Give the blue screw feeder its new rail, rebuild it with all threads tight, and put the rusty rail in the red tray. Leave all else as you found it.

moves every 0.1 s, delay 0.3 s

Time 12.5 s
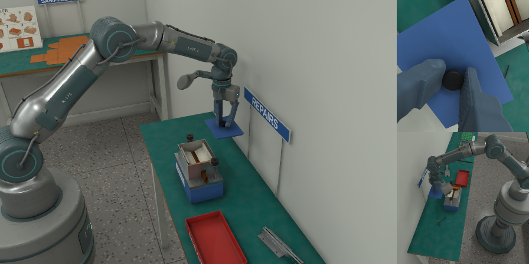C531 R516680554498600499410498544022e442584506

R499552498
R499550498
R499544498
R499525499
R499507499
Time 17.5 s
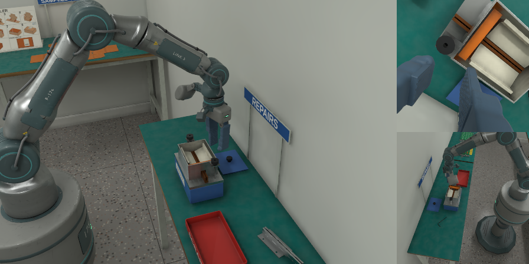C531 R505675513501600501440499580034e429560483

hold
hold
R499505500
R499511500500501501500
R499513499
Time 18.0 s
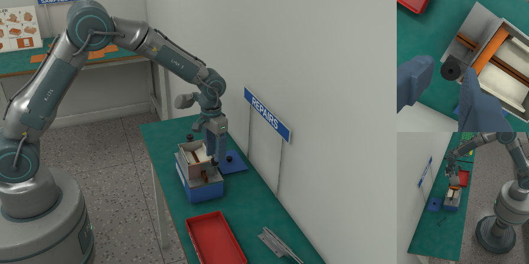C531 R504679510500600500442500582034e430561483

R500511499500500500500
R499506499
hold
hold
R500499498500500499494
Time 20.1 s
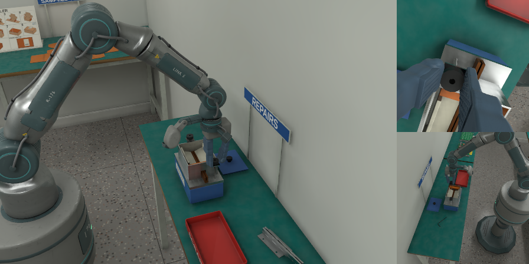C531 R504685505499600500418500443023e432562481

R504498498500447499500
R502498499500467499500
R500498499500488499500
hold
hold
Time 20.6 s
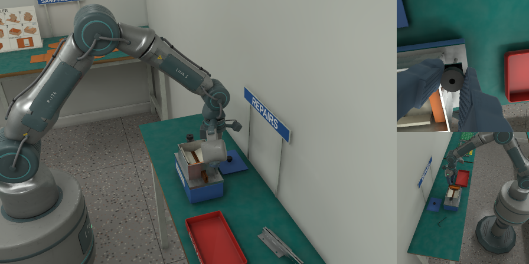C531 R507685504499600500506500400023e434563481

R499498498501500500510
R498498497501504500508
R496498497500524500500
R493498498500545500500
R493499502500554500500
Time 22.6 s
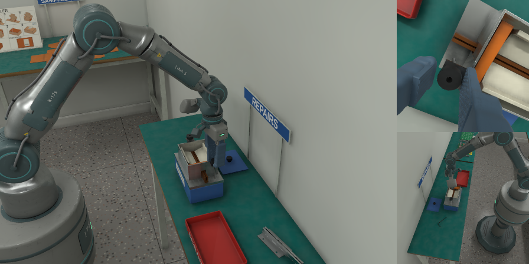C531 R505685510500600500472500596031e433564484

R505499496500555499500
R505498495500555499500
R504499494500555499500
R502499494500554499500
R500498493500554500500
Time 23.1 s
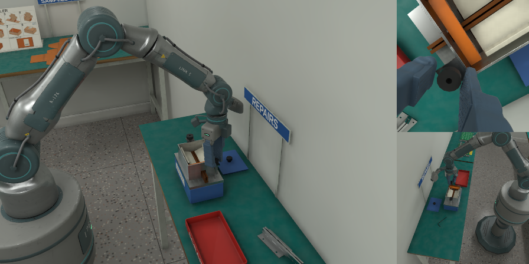C531 R509685509500600500569500572031e435566483

R499498492499555500500
R498499492499555500500
R497499493499554499500
R495499494499554499500
R494498495500551500500
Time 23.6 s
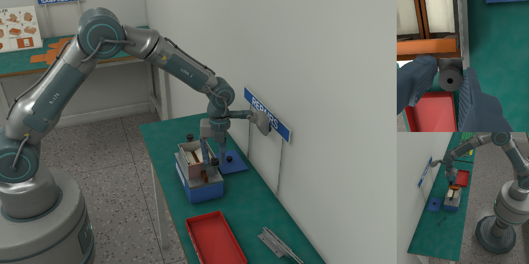C531 R510685506500600500597500477031e436565482

R496498497500532500500
hold
hold
hold
R499499500500500500497
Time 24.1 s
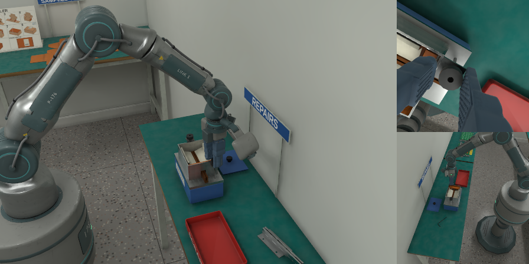C531 R508685504500600500551500414031e434564481

R499499500500500500490
hold
hold
hold
R499499499500496500500
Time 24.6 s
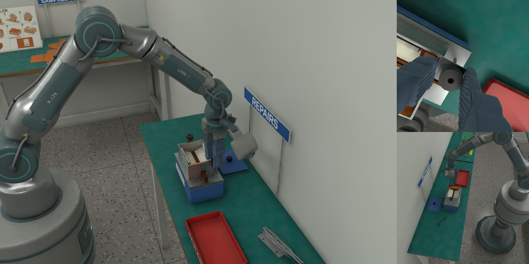C531 R508685504500600500551500414026e435564481

R501499501500477500494
R502499503501456500500
R502499504501447501500
R501499504501445501500
R500499505501445500500
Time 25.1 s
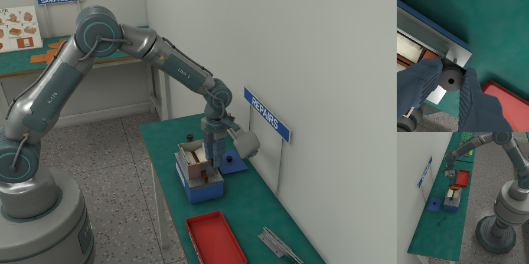C531 R509685505500600499570499429025e435565481

R499498505501445500500
R498498505501446500500
R497498504501446501500
R496498504501445501500
R495498503501445501500
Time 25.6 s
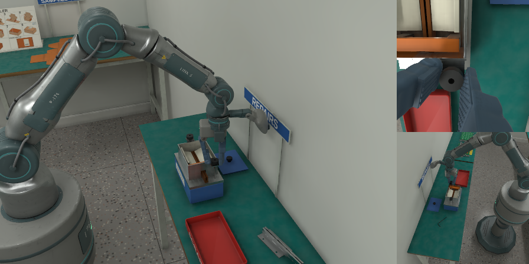C531 R510685508500600499597500525025e435565483

R494498502501445501500
R494498501501445501500
R494498500500446501500
R494498498500446501500
R494498497500445501500
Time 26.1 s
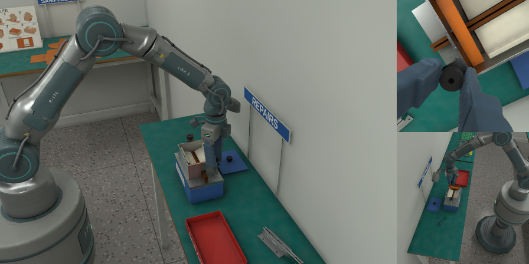C531 R507685510500600500527500596025e434564484

R495498496500445500500
R495498495500445500500
R496498495500445501500
R497498494500446501500
R498498494500446500500
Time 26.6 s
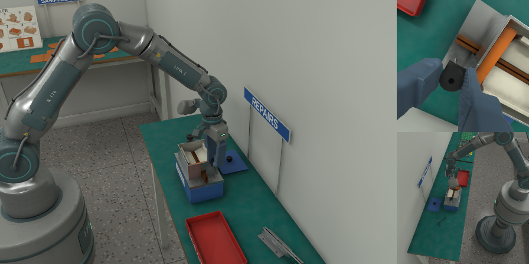C531 R504685509500600500430500572025e432563483

R500498493500445500500
R501498493500445500500
R502498494499445499500
R503498494499446499500
R504498495500446499500
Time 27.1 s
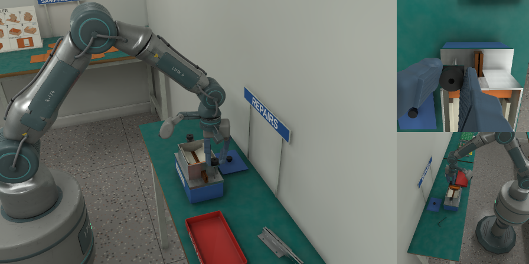C531 R503685506499600501403500476025e432562481

R504498496500445499500
R505498498500445499500
R505498499500449499500
R503498499501469499500
R500498499501490499500
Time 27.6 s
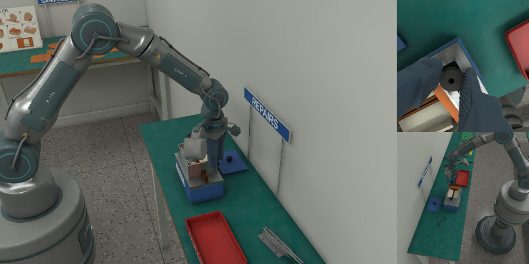C531 R506685504499600500472500404025e433563481

hold
R499498499500500500500
hold
hold
R499498498500500500510
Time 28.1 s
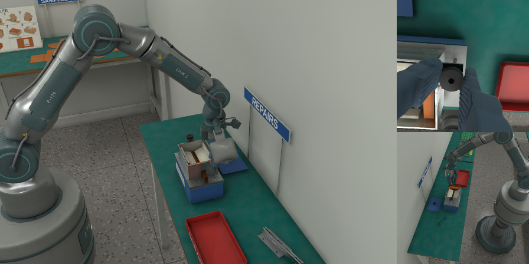C531 R507685504500600500510500401025e434563481

R499498497500504500506
R496498498500523500500
R493499500500544500500
R492499502500553500500
R493499503500555500500
R494499504500555500500
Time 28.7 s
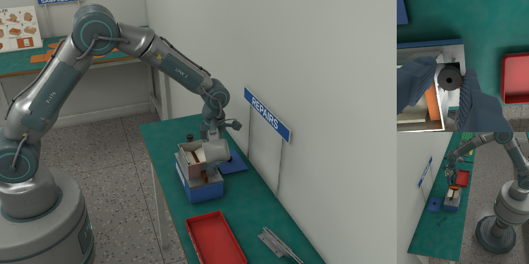C531 R506685503500600500476500403031e433563480

R495499504500555500500
R496499505500555500500
R497498506500555500500
R499498506500554500500
R500499506500554500500
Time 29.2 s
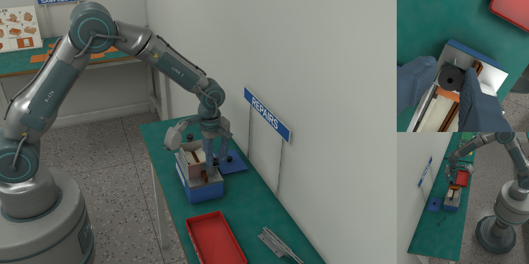C531 R503685506500600500404500472031e431562482

R501499506500555500500
R503499505501555500500
R504499504501555500500
R505499503500555500500
R505499502500554500500
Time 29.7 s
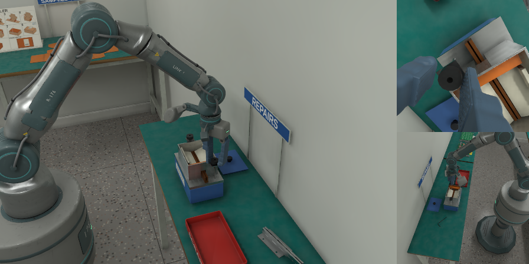C531 R504685509500600499428500569031e432563483

R506498501500554499500
R506498498500555499500
R506499497500555499500
R505499496500555499500
R504499496500554499500
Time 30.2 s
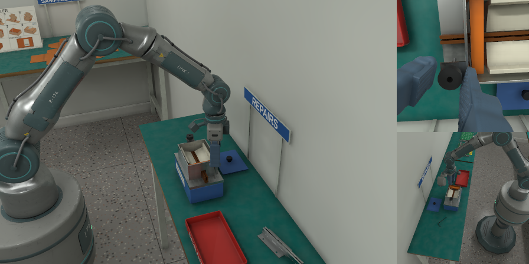C531 R508685510499600500533500594031e434565484

R503499494500554500500
R502499493500555500500
R501498493499555499500
R500498493499554499500
R498498492499554500500
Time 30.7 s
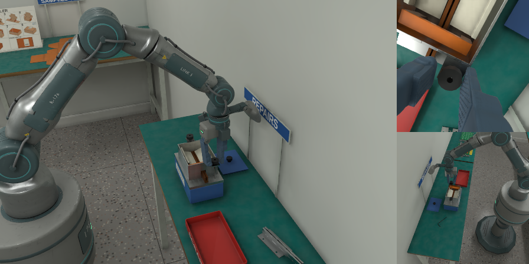C531 R510685507499600500598501518031e436566483

R497499492500555500500
R495499494500555499500
R494499495499551500500
R496498497499531500500
R499499499499510500500
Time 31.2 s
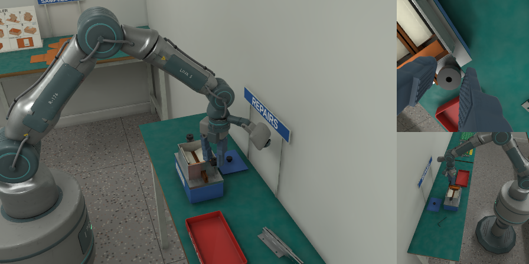C531 R509685504500600501573500431031e435564481

R499499500
hold
R498498499500500500497
R498498500
R498499501501500500500
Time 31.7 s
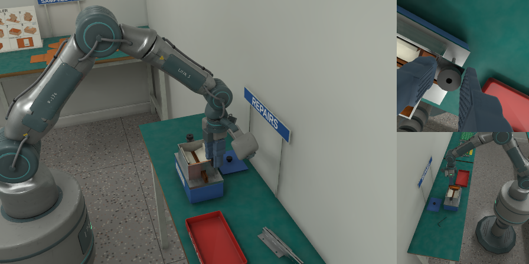C531 R509685504500600500551500414031e435564481

R498499501501499500493
hold
R499498499500500500500
R500498499500497500500
R501498501500477500496
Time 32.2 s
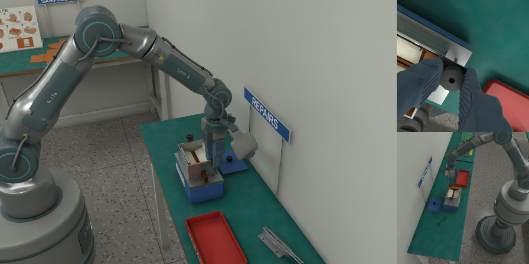C531 R508685504500600500552500414024e434564481

R503498503500456500500
R503498504501447500500
R502498505501445500500
R501498505501445500500
R500498505501446500500
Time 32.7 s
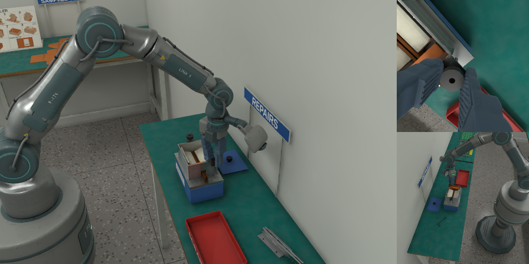C531 R509685506499600499593500463024e435565482

R498498505501446500500
R497498505501445500500
R496498504501445500500
R495498504501445501500
R494498503501445501500
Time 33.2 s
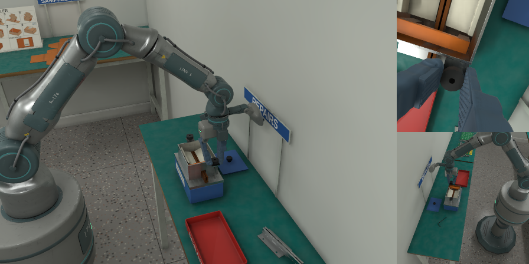C531 R509685508500600499584500554024e435565483

R493498502501446501500
R493498500501446501500
R493498499500445501500
R493498498500445501500
R493498497500446501500
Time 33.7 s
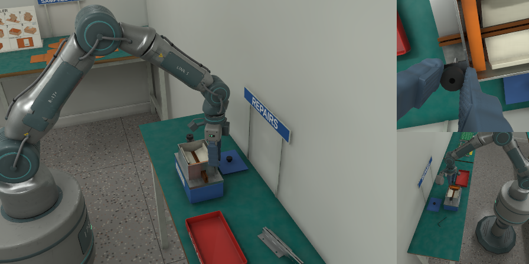C531 R506685510500600500486500599024e433564484

R494498496500446501500
R495498495500445501500
R496498494500445500500
R497498493500445500500
R498498493499445500500
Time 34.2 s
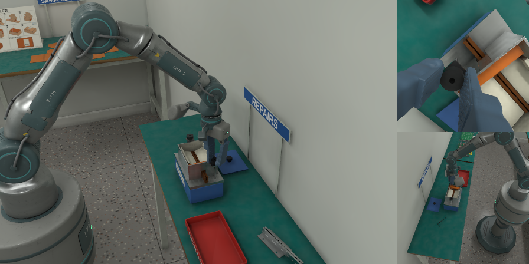C531 R504685508500600500412500547024e432562483

R499498493499446500500
R501498494500446500500
R502498494500445500500
R503498495500445499500
R504498496500445499500
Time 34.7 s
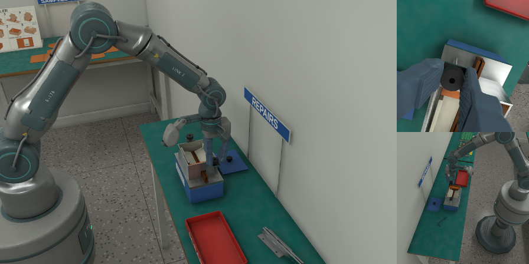C531 R504685505499600501415500447024e432562481

R504498497500445499500
R504498498500449499500
R503498499501469499500
R500498499501489499500
hold
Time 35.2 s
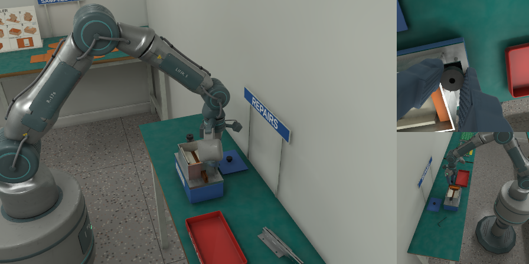C531 R506685504499600500501500400024e434563481

hold
R499498498500501500510
R499498497500504500507
R496498497500523500500
R494499499500544500500
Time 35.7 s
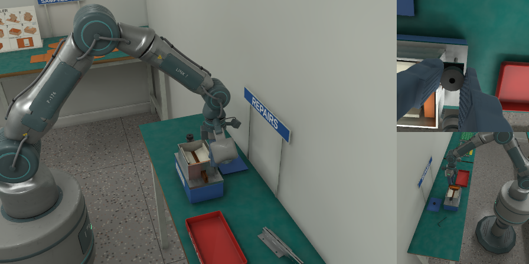C531 R507685504500600500510500401024e433563481

R493499502500554500500
R493499503500555500500
R494498504499555500500
R494498505499555500500
R496499506500554500500
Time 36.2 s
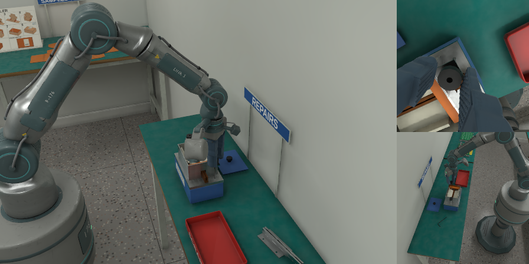C531 R504685504500600500439500421031e432562480

R497499505500554500500
R499499506500555500500
R500499507501555500500
R501499506501555500500
R503498505500555500500
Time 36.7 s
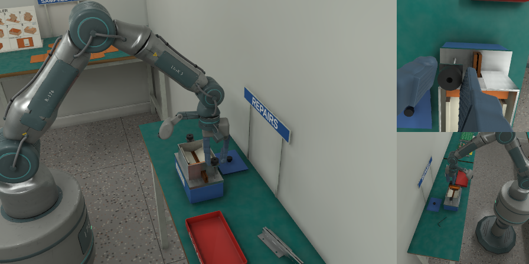C531 R503684508500600499403500523031e431562482

R504498504500554500500
R505499503500554500500
R505500501500555500500
R506499500500555499500
R506498499500555499500
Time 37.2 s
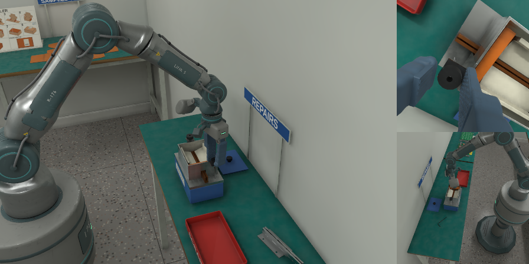C531 R505684510499600499461500592031e433563484

R506498498500554499500
R506499496500554499500
R504499495500555499500
R503499494500555499500
R502498493500554499500
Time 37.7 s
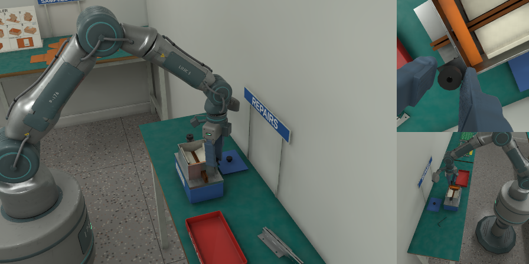C531 R509684510500600500560501580031e435565484

R501499493500554500500
R500499493500555500500
R498499492499555500500
R496498492499554500500
R495498494499554500500
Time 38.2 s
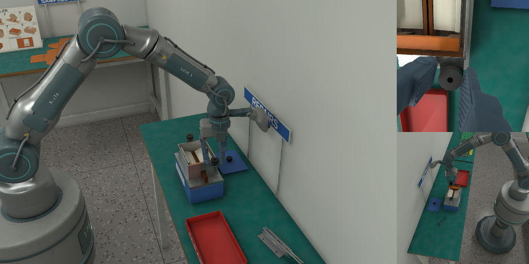C531 R510685506499600501599501487031e436565482

R495499495499551500500
R496499497499532500500
R498498499500511500500
hold
R499499499
